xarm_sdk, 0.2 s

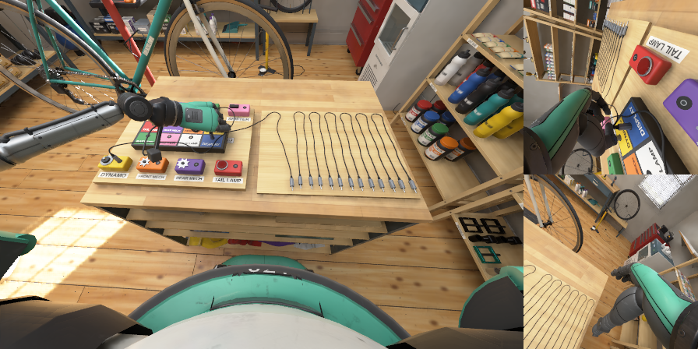R 570 -302 431, 0 0 -100, 100 0 0, 96, tips 15 -12 123, 21 106 124, 4 106 125, -13 107 122, -28 104 102. L 514 167 77, 58 -6 -81, 1 100 -7, 6, tips 13 -33 103, 18 -64 108, 7 -43 75, -10 -40 67, -21 -39 59. Base. Head 3 53. Camera 118 3 473, 51 3 -86, 5 -100 -1
right.set_servo_cartesian([570.3, -301.7, 431.0, -179.9, 0.0, 90.1])
right.set_gripper_position(850)
right.move_thumb(14.9, -12.0, 123.1)
right.move_index(21.1, 105.6, 124.2)
right.move_middle(3.9, 106.3, 125.3)
right.move_ring(-12.6, 106.7, 121.6)
right.move_little(-28.2, 104.4, 102.2)
left.set_servo_cartesian([513.5, 167.0, 76.7, -175.0, 35.6, -177.5])
left.set_gripper_position(52)
left.move_thumb(13.5, -32.9, 102.7)
left.move_index(17.8, -64.3, 107.7)
left.move_middle(6.6, -43.3, 74.5)
left.move_ring(-10.0, -39.8, 66.6)
left.move_little(-21.4, -39.1, 59.4)
base.move(0.0, 0.0, 0.0)
head.move(2.9, 52.7)

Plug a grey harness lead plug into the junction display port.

right.set_servo_cartesian([572.4, -300.3, 430.5, -179.8, 0.1, 90.1])
left.set_servo_cartesian([511.4, 167.7, 61.2, -174.7, 34.7, -177.4])
left.set_gripper_position(124)
left.move_thumb(27.0, -24.4, 110.3)
left.move_index(17.7, -64.1, 107.6)
left.move_middle(6.6, -43.4, 74.5)
left.move_little(-20.7, -39.2, 58.9)
